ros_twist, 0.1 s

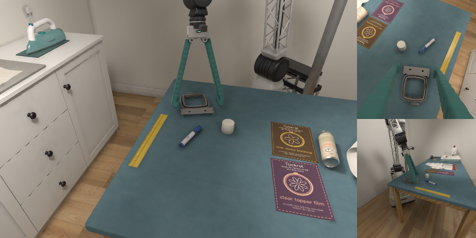R 693 170 51, 13 27 -95, 91 -42 0, 164. Camera 1196 889 613, -40 -70 -60, -87 50 -1

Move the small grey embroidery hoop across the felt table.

twist: {linear: {x: 0.000, y: 0.000, z: -0.031}, angular: {x: 0.04, y: -0.02, z: 0.00}}
gripper: {position: 0.164}
